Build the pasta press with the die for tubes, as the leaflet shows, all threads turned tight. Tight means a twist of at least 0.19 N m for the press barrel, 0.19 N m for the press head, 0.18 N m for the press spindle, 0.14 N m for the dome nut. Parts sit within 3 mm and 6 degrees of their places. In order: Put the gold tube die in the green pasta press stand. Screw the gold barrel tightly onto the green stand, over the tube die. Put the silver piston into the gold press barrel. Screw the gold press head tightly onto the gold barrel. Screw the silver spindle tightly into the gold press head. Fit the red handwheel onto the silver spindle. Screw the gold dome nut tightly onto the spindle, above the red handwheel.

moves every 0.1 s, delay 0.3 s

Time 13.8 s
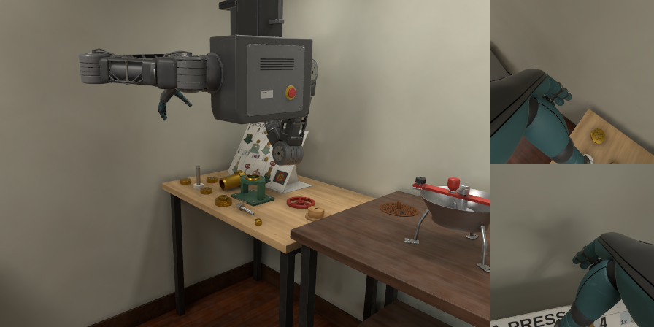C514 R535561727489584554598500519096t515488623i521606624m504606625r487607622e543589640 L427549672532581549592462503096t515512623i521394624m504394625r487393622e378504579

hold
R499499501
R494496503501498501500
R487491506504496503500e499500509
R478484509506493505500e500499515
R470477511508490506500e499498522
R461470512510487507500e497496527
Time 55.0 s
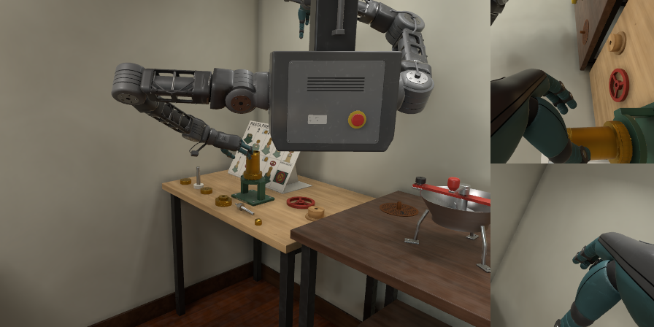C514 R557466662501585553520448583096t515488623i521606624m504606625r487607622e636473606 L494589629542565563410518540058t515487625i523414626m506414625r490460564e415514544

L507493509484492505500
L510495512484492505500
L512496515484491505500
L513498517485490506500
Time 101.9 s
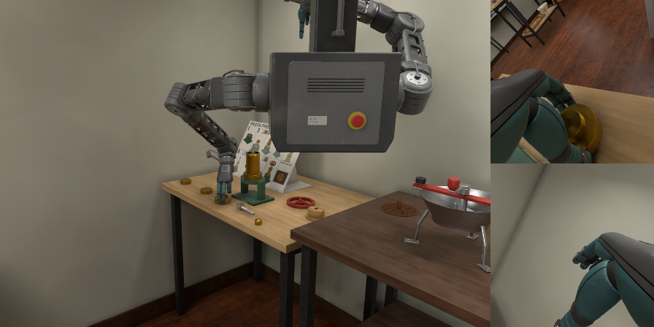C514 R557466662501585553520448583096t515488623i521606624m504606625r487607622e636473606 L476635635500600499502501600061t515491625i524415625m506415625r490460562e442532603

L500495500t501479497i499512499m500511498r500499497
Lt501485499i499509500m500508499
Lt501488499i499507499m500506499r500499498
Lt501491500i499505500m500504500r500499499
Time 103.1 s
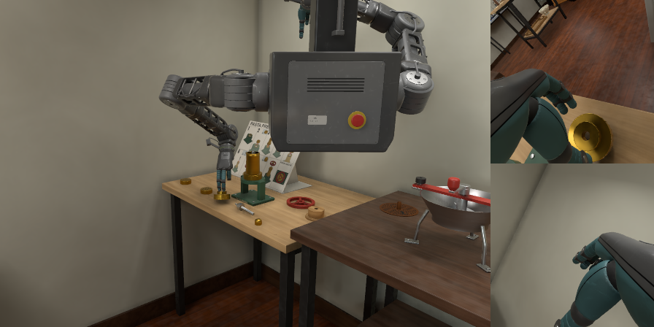C514 R557466662501585553520448583096t515488623i521606624m504606625r487607622e636473606 L476621636500600500502500600068t515495625i524413625m506413625r490458557e439525600

Lm500499500
hold
hold
L500499498
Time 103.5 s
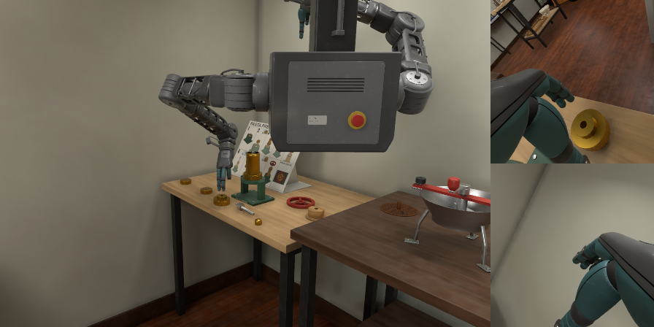C514 R557466662501585553520448583096t515488623i521606624m504606625r487607622e636473606 L476620636500600500502500600094t514509624i524400625m506400625r490460564e438524600

L499490490
L498484483
L498497487
L499513495
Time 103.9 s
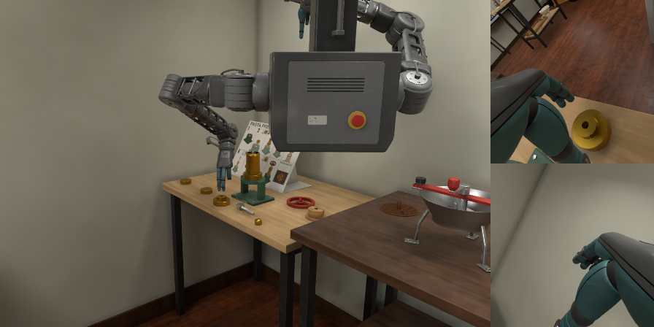C514 R557466662501585553520448583096t515488623i521606624m504606625r487607622e636473606 L476620635500600499502500600093t515508624i524400625m506399626r490459566e438524600

L501513499
L500505500
L499501501501500500500
L500500501
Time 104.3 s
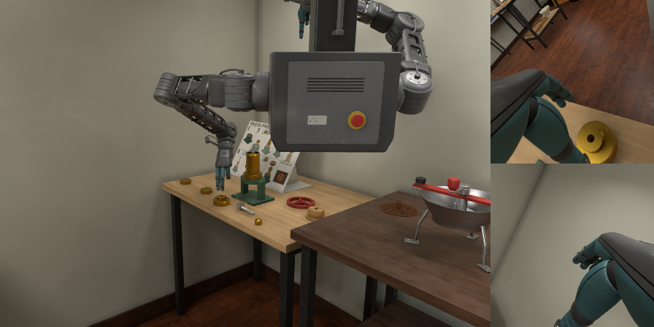C514 R557466662501585553520448583096t515488623i521606624m504606625r487607622e636473606 L475619630500600500502500600093t515508624i524400625m506399626r490459566e435524597

L501502500t500495500i500504500m500504500
L500512500
L500523500
L500526500t500491501i500505501m500505500
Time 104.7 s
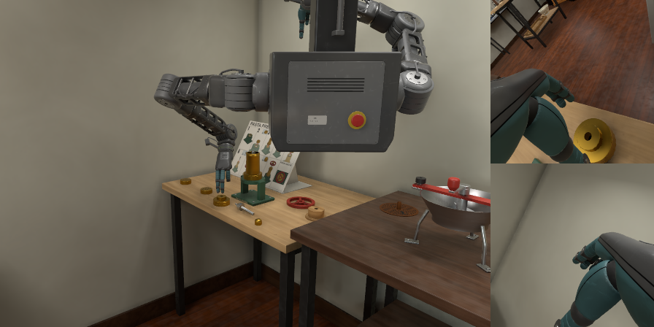C514 R557466662501585553520448583096t515488623i521606624m504606625r487607622e636473606 L475621630500600500502500600093t515508624i524400625m506399626r490459566e435524597

L500524500t501500500i500501500m500501500
L499520500t500501500i500499500
L499516500500500500500
L500509500
